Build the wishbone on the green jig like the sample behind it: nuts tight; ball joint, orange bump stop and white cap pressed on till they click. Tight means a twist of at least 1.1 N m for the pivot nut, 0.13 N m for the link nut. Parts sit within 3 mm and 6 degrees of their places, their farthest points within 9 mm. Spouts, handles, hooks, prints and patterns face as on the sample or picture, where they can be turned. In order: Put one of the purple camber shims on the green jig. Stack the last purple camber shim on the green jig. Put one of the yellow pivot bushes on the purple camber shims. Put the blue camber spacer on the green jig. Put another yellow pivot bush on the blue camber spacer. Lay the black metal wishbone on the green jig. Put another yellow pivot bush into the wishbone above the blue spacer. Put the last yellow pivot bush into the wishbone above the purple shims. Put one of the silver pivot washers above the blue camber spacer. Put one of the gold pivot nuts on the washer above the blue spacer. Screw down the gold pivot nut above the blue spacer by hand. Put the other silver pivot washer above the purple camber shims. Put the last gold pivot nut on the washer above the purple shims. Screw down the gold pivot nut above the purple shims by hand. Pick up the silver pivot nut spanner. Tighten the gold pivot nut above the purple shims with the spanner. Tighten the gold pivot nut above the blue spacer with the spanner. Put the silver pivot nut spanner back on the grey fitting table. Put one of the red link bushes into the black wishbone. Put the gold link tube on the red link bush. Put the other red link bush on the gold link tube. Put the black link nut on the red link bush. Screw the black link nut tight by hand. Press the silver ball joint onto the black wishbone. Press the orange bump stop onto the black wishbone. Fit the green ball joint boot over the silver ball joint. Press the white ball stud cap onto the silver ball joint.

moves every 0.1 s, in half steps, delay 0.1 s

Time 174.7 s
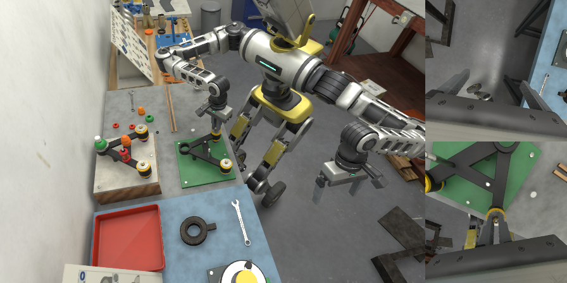C551 R509687421500600500434500575012e458641471 L593661330506597475403500478110e656631361

R498500500500606502500
R498500500500608502500
R498500500500608500500
R498500500500600500510
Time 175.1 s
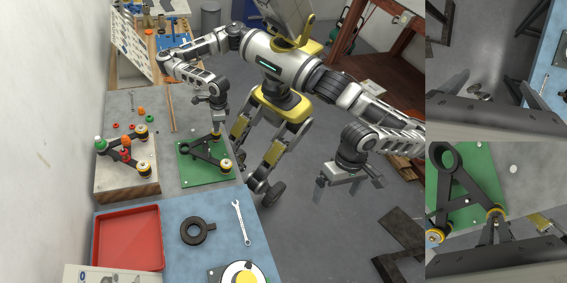C551 R509687421500600500509500600011e459644471 L593661330506597475403500478110e656631361

R498500500500562502508
R500500500
R502500500500502500500
R502500500500492498500
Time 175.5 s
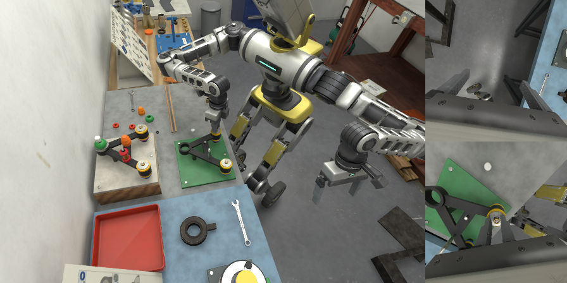C551 R509687421499600500545500589019e459645471 L592661330506597475403500478110e655631361

R500500500500454500500
R500500500500416500500
R500500500500398500500
R500500500500394500500
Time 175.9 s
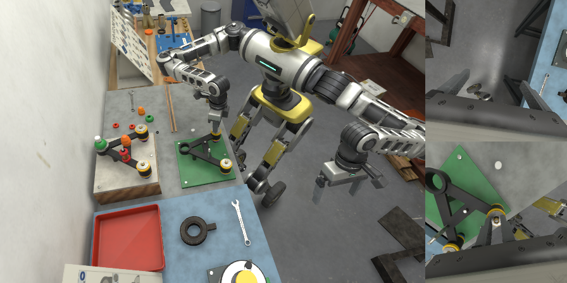C551 R509687421500600500504500600019e458644471 L593661330506597475403500478110e655631361

R500500500500392500500
R500500500500394500500e496478499
R500500500500394500500
R500500500500394500500
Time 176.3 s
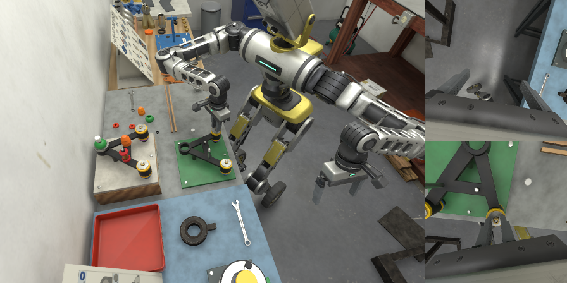C551 R509687421500600500431500572019e458640471 L592661330506597475403500478110e656631361

R500500500500394500500
R500500500500392500500
R502500500500392500500
R500500500500394500500
